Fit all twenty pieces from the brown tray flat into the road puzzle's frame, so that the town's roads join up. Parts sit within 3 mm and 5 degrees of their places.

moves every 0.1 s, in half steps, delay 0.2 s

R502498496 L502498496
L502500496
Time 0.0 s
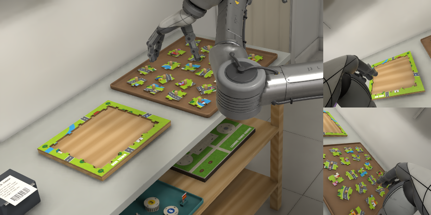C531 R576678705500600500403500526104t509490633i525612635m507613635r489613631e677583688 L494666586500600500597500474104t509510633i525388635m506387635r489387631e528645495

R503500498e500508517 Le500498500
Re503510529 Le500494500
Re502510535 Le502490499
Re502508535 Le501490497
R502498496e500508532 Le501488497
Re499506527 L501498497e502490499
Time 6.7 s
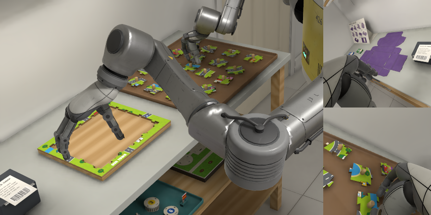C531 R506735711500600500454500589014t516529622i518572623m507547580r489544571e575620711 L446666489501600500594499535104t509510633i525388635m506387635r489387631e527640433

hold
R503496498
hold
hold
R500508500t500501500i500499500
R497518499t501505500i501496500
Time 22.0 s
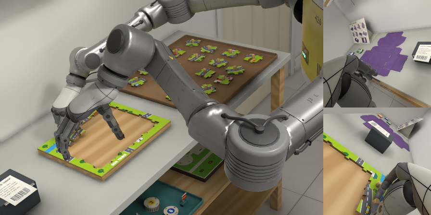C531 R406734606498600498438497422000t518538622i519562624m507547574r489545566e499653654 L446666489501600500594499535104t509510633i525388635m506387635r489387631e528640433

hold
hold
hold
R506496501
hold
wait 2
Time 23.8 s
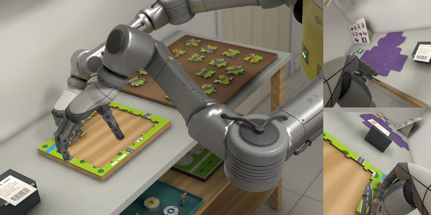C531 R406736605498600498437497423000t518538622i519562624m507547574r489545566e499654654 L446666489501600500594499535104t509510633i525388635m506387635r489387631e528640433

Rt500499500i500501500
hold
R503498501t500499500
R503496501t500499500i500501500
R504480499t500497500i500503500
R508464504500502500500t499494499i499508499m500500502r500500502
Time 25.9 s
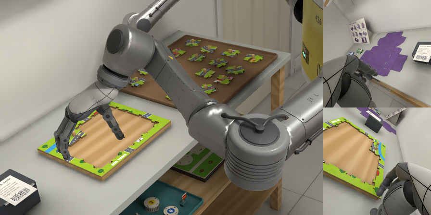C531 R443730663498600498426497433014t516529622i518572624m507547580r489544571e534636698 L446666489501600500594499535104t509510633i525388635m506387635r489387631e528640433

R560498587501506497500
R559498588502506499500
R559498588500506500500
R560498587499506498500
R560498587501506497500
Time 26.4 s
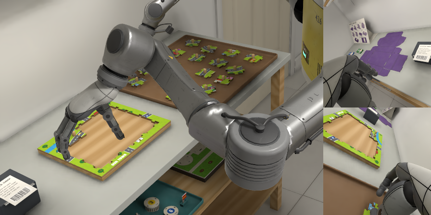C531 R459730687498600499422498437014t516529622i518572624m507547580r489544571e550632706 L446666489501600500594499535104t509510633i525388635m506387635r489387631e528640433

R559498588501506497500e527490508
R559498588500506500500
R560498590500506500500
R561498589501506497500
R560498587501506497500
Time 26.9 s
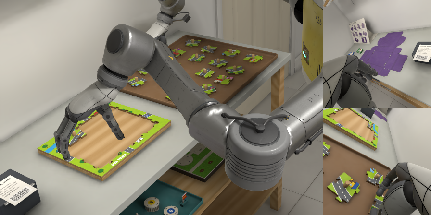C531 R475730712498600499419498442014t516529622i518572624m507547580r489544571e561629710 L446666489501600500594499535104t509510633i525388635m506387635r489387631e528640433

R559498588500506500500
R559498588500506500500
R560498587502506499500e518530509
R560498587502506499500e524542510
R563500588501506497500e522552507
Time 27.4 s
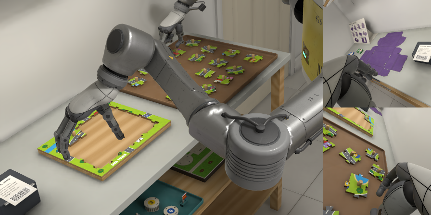C531 R490730737499600499416498447014t516529622i518572624m507547580r489544571e567629711 L446666489501600500594499535104t509510633i525388635m506387635r489387631e528640433

R561500589502506499500
R557502587502506499500e502568499 Le496502505
R546504570500506500500e489572495
R541516552501506497500
R522520528
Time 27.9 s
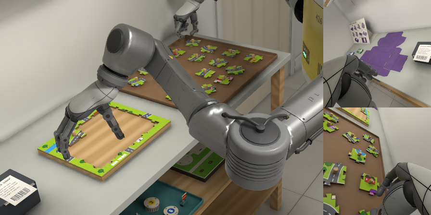C531 R506730761499600500413499451014t516529622i518572624m507547580r489544571e572642713 L446665489501600500594499535104t509510633i525388635m506387635r489387631e528640433

R507520510502502499500
R500512500
hold
hold
hold
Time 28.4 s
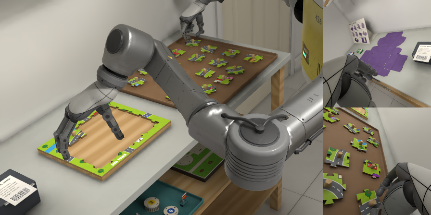C531 R510735767500600499412499453014t516529622i518572624m507547580r489544571e566654710 L446666489501600500594499535104t509510633i525388635m506387635r489387631e527641433

hold
hold
R501496494
R500496493
hold
hold
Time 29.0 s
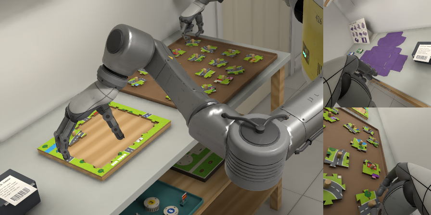C531 R510735767500600500412500453014t516529622i518572624m507547580r489544571e566653710 L446666489501600500594499535104t509510633i525388635m506387635r489387631e527641433

hold
hold
Re507512500
Re517520500
Re514522500
Re511524498
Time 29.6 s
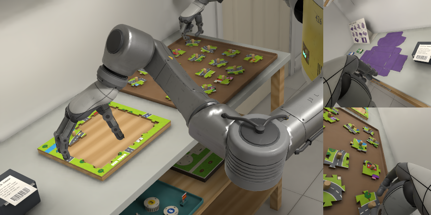C531 R510735767500600500412500453014t516529622i518572624m507547580r489544571e568654711 L446666489501600500594499535104t509510633i525388635m506387635r489387631e527641433

R502498496e509526496
Re507528495
Re504530495
Re500532493
Re496532491
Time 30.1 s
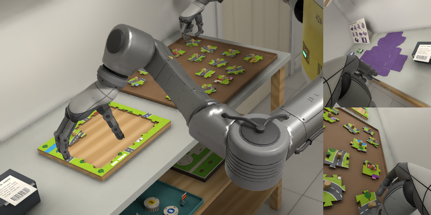C531 R510735767500600500412500453014t516529622i518572624m507547580r489544571e572660710 L446666489501600500594499535104t509510633i525388635m506387635r489387631e527641433

Re490532490
R502502496t501503500i500497500
R499512496t501505500i500495500
R499516496t501505500i500495500
R499516496t501505500i501495500
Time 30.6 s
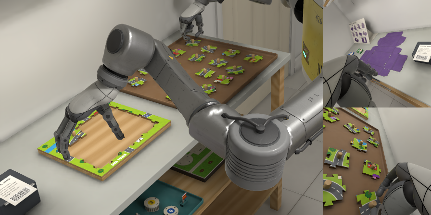C531 R510736767500600500412500453012t516531622i518571624m507547580r489544571e573667708 L446666489501600500594499535104t509510633i525388635m506387635r489387631e527641433

R502510496t501505500i501495500
Rt501505500i501495500
Rt501505500i500495500
Rt500501500i500499500
Rt500502499i500497498m500500499r500500498
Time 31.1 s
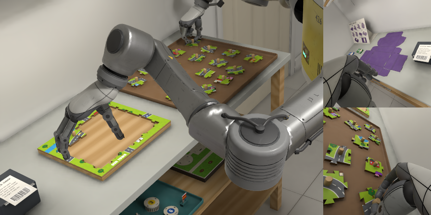C531 R509739766500600500412500453000t518538623i519564624m507547580r489544571e569668707 L446666489501600500594499535104t509510633i525388635m506387635r489387631e527641433

Rm500500497r500500497
R503490498500502500500t501504498i501496498r500500497
R503476498500508500500t500504499m500500497r500500497e531508503
R500462493500518500500e562514506
R496454483501526502500m500501498r500501498
R481456462501528502500
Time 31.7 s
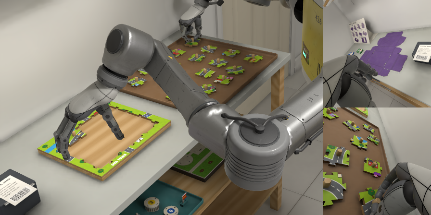C531 R509737767500600500410500456000t518539622i519563624m507547576r489544567e573669708 L446666489501600500594499535104t509510633i525388635m506387635r489387631e527641433

R461472430499530503500
R446486408499532503500
R443494403498532501500
R443498403498530501500
R442498402499530503500
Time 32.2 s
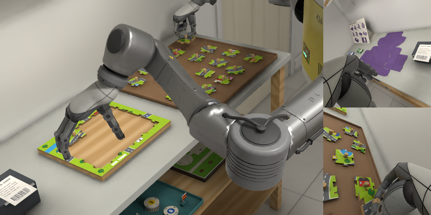C531 R501729753501600501402501481000t518539622i519563624m507548574r489545566e595673708 L446666489501600500594499535104t509510633i525388635m506387635r489387631e527641433

R442498402499530506500
R443498403498530504500
R443498403499530503500
R441496404501530502500
R443496403500530500500
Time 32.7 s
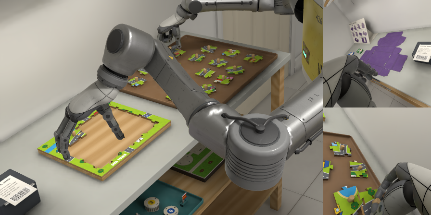C531 R485729727500600500401500510000t518539622i519563624m507548574r489545566e596681704 L446666489501600500594499535104t509510633i525388635m506387635r489387631e527641433

R443498403498532501500
R444498405499530503500
R444498405501530502500
R443496403500530500500
R441496404500530500500
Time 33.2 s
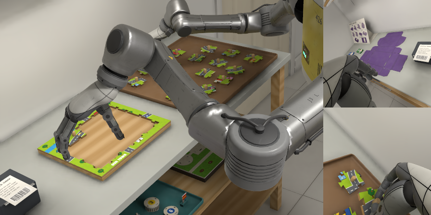C531 R469729701499600500408499539000t518539622i519563624m507548574r489545566e580695695 L446666489501600500594499535104t509510633i525388635m506387635r489387631e527641433

R442498406502530499500
R444498405502530499500
R443496403500530500500
R443498403500530500500
R444498405501530502500
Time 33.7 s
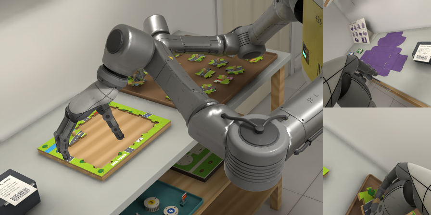C531 R454729678499600501421499562000t518539622i519563624m507548574r489545566e555706678 L446666489501600500594499535104t509510633i525388635m506387635r489387631e527641433

R444498405501530502500
R444498405502530499500
R444498405502530499500
R442496406500530500500e418468403
R442496406501530502500
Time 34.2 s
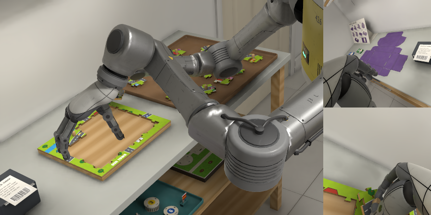C531 R436728649499600501445498584000t518539622i519563624m507548574r489545566e531707652 L446666489501600500594499535104t509510633i525388635m506387635r489387631e527641433

R445498407501530502500
R445502407500530500500
R453506421500528500500
R468514447501524502500
R486520473501518502500e474460455
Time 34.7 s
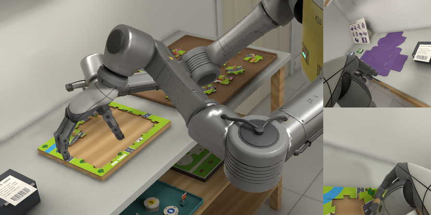C531 R420729624500600502472498596000t518539622i519563624m507548574r489545566e511696624 L446666489501600500594500535104t509510633i525388635m506387635r489387631e527641433

R498520494499510503500e487480482
R503514505499504503500e493492493
hold
hold
R503498501
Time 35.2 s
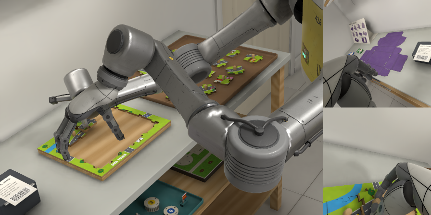C531 R415733616500600503486497599000t518539622i519563624m507548574r489545566e505687613 L446666489500600500594499535104t509510633i525388635m506387635r489387631e527641433

hold
hold
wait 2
R504498502
R505500507
hold
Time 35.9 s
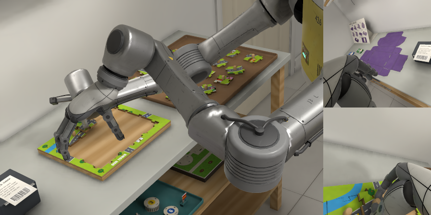C531 R415734616499600503486497599000t518539622i519563624m507548574r489545566e505688613 L446666488501600500594499535104t509510633i525388635m506387635r489387631e528641433

hold
hold
R504500499496502498500
R504502499496504498500
R504502499497504499500
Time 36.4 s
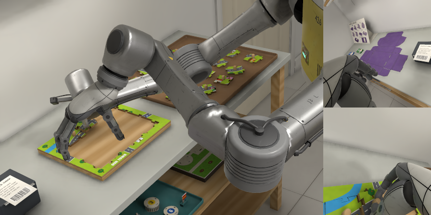C531 R415734616500600502486497599000t518539622i519563624m507548574r489545566e505688613 L446666488501600500594499535104t509510633i525388635m506387635r489387631e527641433

R503502501
R504504502
R504506502
hold
hold
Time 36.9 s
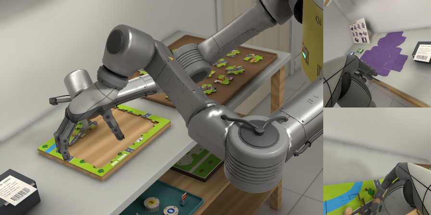C531 R416736616500600501488500599000t518539622i519563624m507548574r489545566e505687613 L446666488501600500594499535104t509510633i525388635m506387635r489387631e527641433

hold
R503502501t500502500i500498500
R503504501t500499500i500499500
Ri500501500
R504500502
Rt500499500i500501500
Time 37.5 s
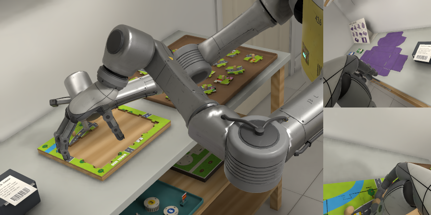C531 R415737616500600501488499599001t518538623i519563624m507548574r489545566e505688612 L446666488501600500594499535104t509510633i525388635m506387635r489387631e527641433

R504496502i500502500
R504480502t499495500i499506500
R506466508500504500500t499492500i499508500m500500503r500499503
R516464530500506500500m500500504r500499504
R530472554500508500500m499500504r500499504
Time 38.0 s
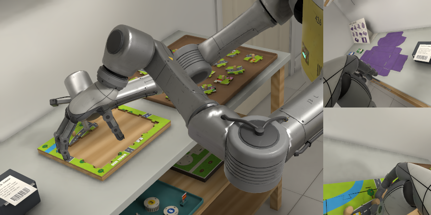C531 R416736616500600501488499599005t517536623i519567624m507548574r489545566e505688613 L446666488501600500594499535104t509510633i525388635m506387635r489387631e527641433

R541484576499508498500m499500503r500500503
R546494592499508498500
R550500597500510500500
R552500596500510500500
R552500596500508500500e534522567
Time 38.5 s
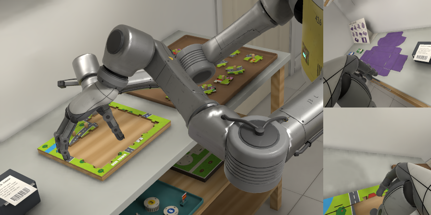C531 R423730632500600500495500600015t516529623i518573624m506547580r489544571e510694626 L446666489501600500594499535104t509510633i525388635m506387635r489387631e528641433

R549498595502508499500e533516565
R549498595501510497500e531512559
R550500594499510498500e534514552
R550500594500508500500
R552498596500508500500
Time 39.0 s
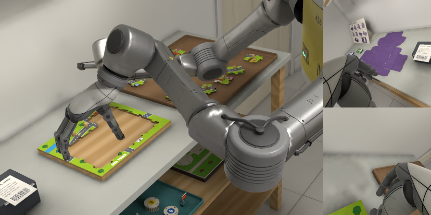C531 R437730658500600500504500600015t516529623i518573624m506547580r489544571e521702644 L446666489501600500594499535104t509510633i525388635m506387635r489387631e527641433

R550498594500510500500
R548502591502510499500
R541506576502508499500
R530512557500506500500
R517518532500504500500
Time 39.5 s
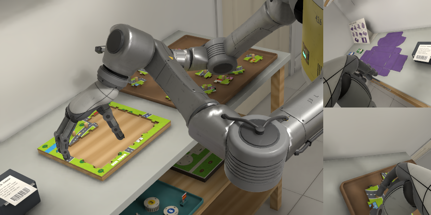C531 R450730684500600499512501599015t516529623i518573624m506547580r489544571e532705658 L446666489501600500594499535104t509510633i525388635m506387635r489387631e527641433

R509520513
R504512502
hold
hold
hold
